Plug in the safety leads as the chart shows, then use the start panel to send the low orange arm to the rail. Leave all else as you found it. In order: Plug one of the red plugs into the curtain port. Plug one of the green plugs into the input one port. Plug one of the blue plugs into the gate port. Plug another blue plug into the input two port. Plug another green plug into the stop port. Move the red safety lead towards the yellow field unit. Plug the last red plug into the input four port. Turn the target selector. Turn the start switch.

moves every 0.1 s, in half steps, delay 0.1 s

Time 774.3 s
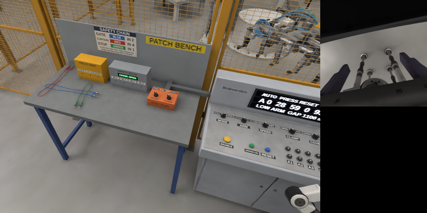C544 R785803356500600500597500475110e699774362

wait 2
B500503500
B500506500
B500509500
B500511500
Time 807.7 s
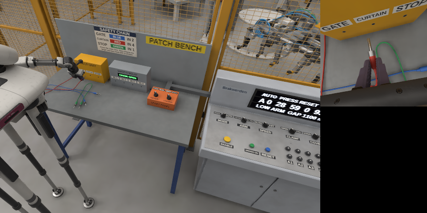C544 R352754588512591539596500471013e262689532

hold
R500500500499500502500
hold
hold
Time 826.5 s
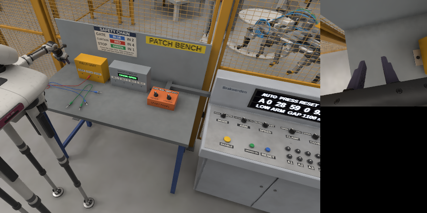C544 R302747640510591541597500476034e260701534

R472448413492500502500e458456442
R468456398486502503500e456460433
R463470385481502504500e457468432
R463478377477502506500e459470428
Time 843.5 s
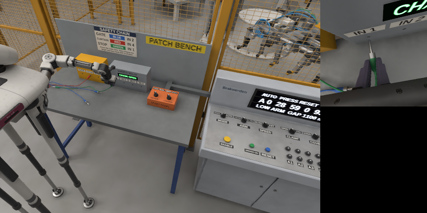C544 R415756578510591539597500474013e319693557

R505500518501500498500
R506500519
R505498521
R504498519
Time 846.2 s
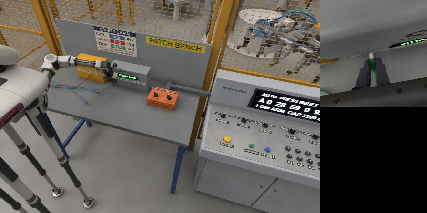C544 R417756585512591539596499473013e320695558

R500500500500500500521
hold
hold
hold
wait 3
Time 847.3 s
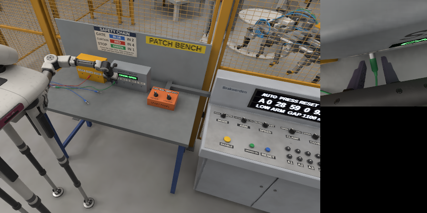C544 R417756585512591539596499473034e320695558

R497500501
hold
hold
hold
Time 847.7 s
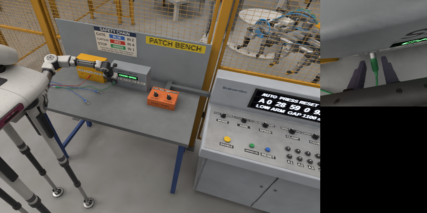C544 R417756585511591540596500474034e321695558

hold
hold
hold
hold
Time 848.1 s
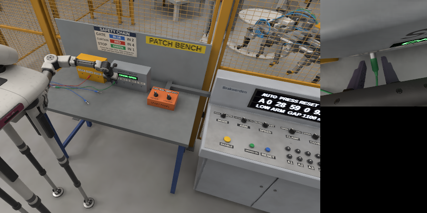C544 R417756585511591539596500474034e321695558

hold
hold
hold
hold
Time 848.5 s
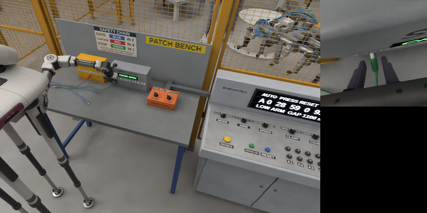C544 R417756585511591539596500474034e321695558

hold
hold
hold
hold
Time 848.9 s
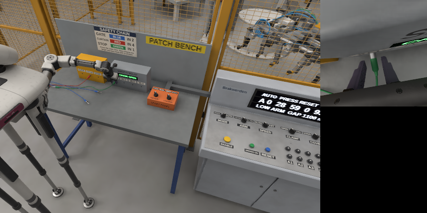C544 R417756585511591539596500474034e321695558

hold
hold
hold
hold
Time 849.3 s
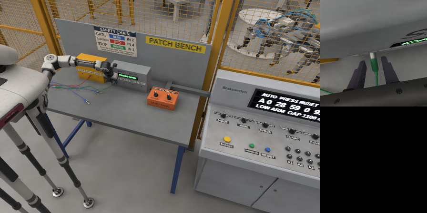C544 R417756585511591539596500474034e321695558

R498480492
R494460484500502500500
R481442478500516500500
R468440473500532500500e440472488
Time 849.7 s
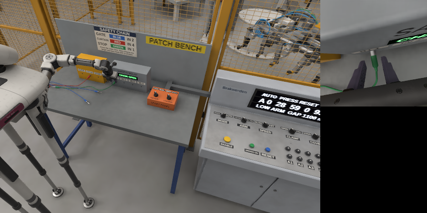C544 R416749582512591539595500470034e318692557

R455454477500548500500e417484487
R450476478498556499500e407506487
R448494481498562499500e404526488
R448500481500562500500e408534485
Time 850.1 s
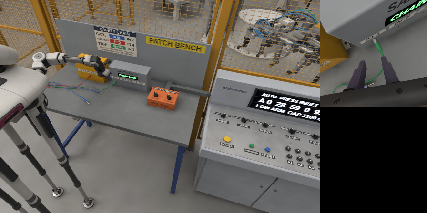C544 R406743578526591532578499437034e300692554

R446500480500562500500e413538482
R446500480500562500500e420542479
R445500481498564499500e428542477
R443502480498564499500
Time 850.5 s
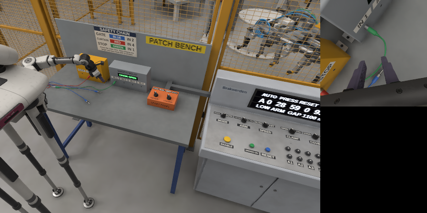C544 R395743574538591518544500410034e284700550

R443504480500562500500
R444508479500562500500
R444520479500560500500
R448534481500556500500
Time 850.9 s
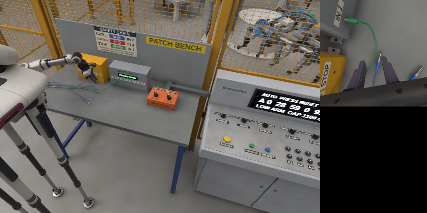C544 R383745570542591501502500400034e273711546

R464546485500540500500e476542486
R480550491500524500500
R491534496
hold
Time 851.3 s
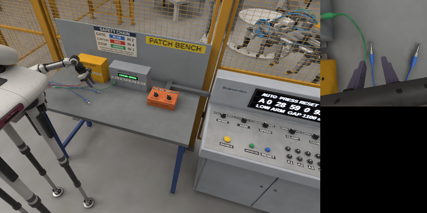C544 R378754568542590492482500402034e269718543

hold
hold
hold
hold
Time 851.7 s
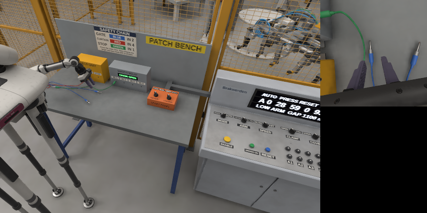C544 R377754568542591492482500402034e269718543

hold
hold
hold
R500502500500502500500
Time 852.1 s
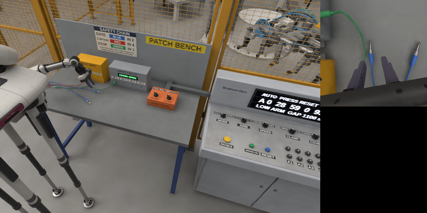C544 R377753568542591492482500402034e269718543

hold
hold
hold
hold
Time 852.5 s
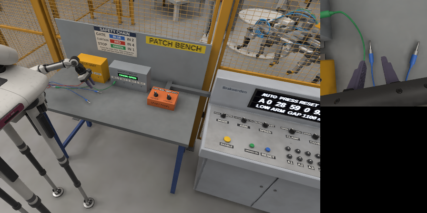C544 R377754568542591492481500402034e269718543

hold
hold
hold
hold
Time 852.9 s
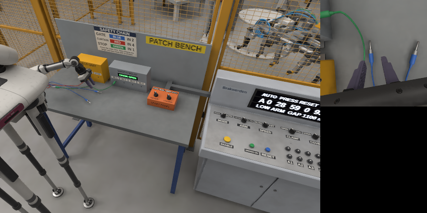C544 R377754568542591492481500402034e269718543

hold
hold
hold
hold
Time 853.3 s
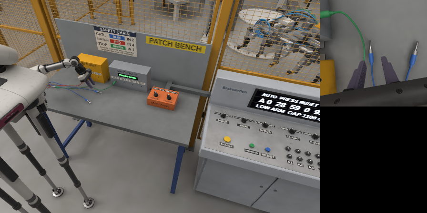C544 R377754568542591492481500402034e269718543

hold
hold
hold
hold
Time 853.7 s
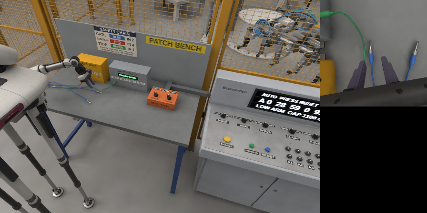C544 R377754568542591492481500402034e269718543

hold
hold
hold
hold
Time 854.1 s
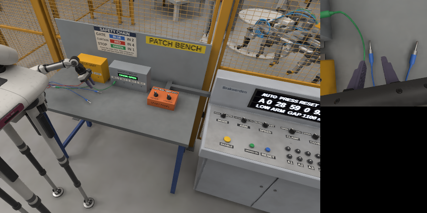C544 R377754568542591492481500402034e269718543

hold
hold
hold
hold
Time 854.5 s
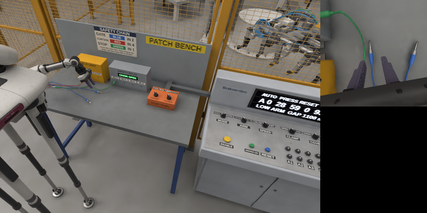C544 R377754568542591492481500402034e269718543

hold
hold
hold
hold
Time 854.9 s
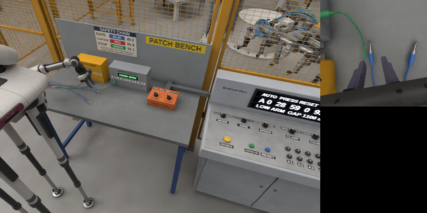C544 R377754568542591492481500402034e269718543

hold
hold
hold
hold
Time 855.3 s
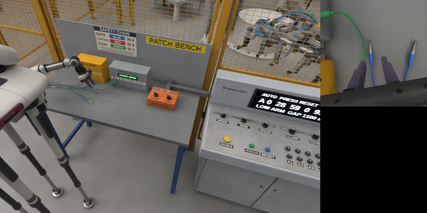C544 R377754568542591492481500402034e269718543

hold
hold
hold
hold
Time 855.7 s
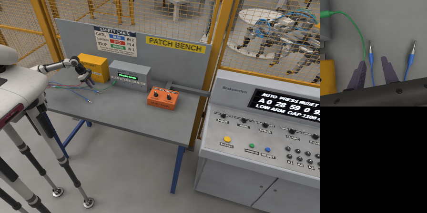C544 R377754568542591492481500402034e269718543

hold
hold
hold
hold
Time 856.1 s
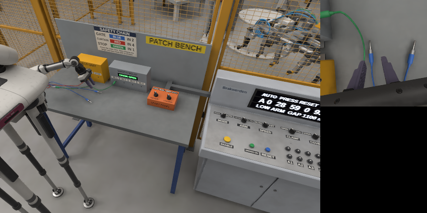C544 R377754568542591492481500402034e269718543

hold
hold
hold
hold
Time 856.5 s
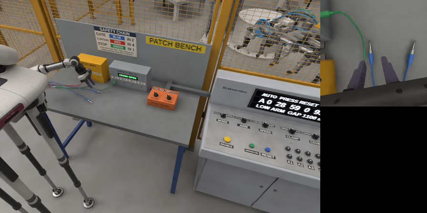C544 R377754568542591492481500402034e269718543

hold
hold
hold
hold
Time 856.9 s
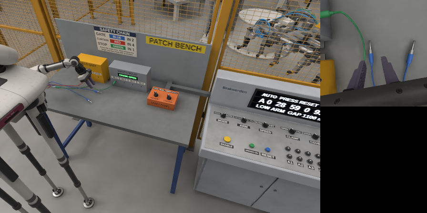C544 R377754568542591492481500402034e269718543

hold
hold
hold
hold
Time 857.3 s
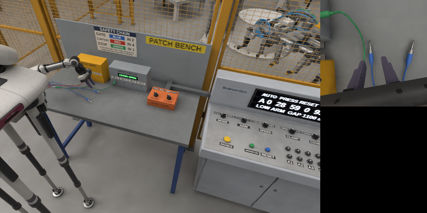C544 R377754568542591492481500402034e269718543

hold
hold
hold
hold
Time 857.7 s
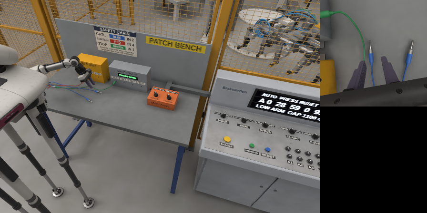C544 R377754568542591492481500402034e269718543

hold
hold
hold
hold
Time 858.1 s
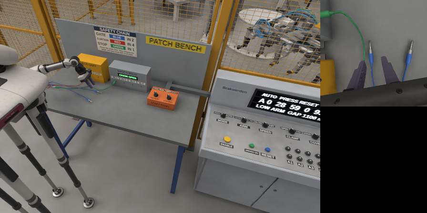C544 R377754568542591492481500402034e269718543

hold
hold
hold
hold
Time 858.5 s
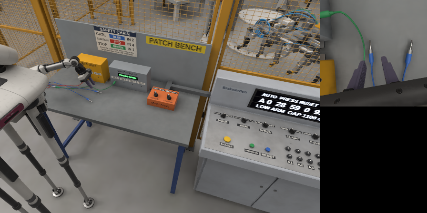C544 R377754568542591492481500402034e269718543

hold
hold
hold
hold
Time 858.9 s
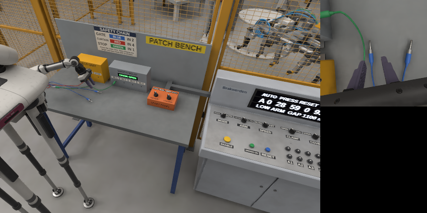C544 R377754568542591492481500402034e269718543

hold
hold
hold
hold
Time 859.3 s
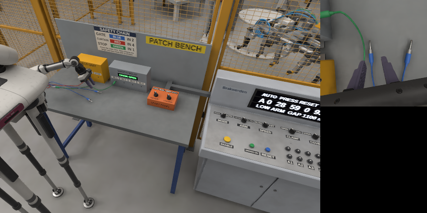C544 R377754568542591492481500402034e269718543

hold
hold
hold
hold
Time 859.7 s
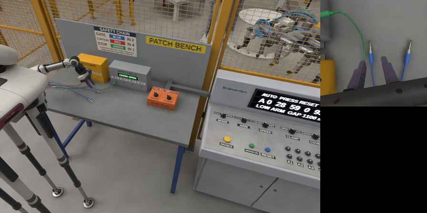C544 R377754568542591492481500402034e269718543

hold
hold
hold
hold
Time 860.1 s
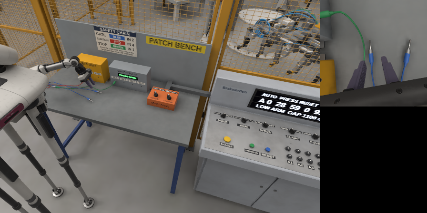C544 R377754568542591492481500402034e269718543

hold
hold
hold
hold
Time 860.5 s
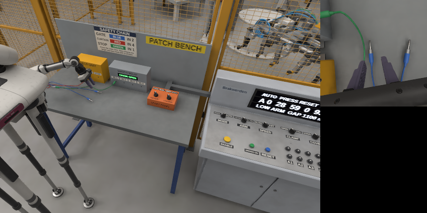C544 R377754568542591492481500402034e269718543

hold
hold
hold
R508518503500506500489
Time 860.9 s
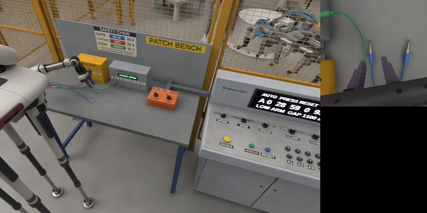C544 R377754568542591492481500402034e269718543

R516540509500514500500
R520558509499518502500
R516562509499518502500e519528511
R509554504e509522504
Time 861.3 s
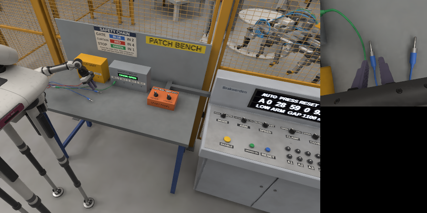C544 R381764569540591487470499404023e274724546

R503540502501504498500e501518498
R503522499
hold
hold
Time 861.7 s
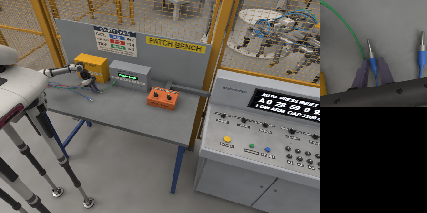C544 R381769570540590487469500405023e274726545

hold
hold
hold
hold
